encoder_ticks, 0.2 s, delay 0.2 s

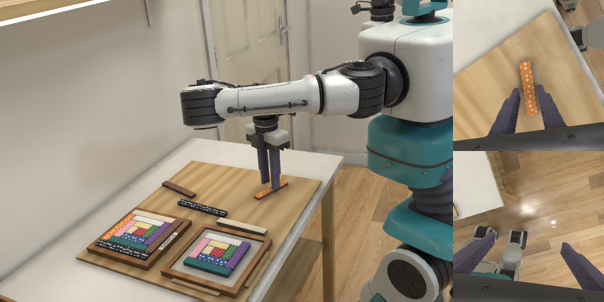R joints 115 54 -89 129 -65 97 -104, 316 -197 251, 0 0 -100, 0 -100 0, 128. L joints 92 57 -109 124 81 -76 -22, 360 230 43, 0 1 -100, -100 0 0, 34. Torso joints 355. Camera -473 916 669, 75 -50 -43, -59 -80 -11
3359,2663,1036,3513,1312,3156,870,128,3099,2695,809,3463,2975,1185,1799,34,355

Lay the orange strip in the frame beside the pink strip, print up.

3359,2663,1036,3512,1312,3156,869,128,3094,2699,809,3463,2969,1193,1796,34,354
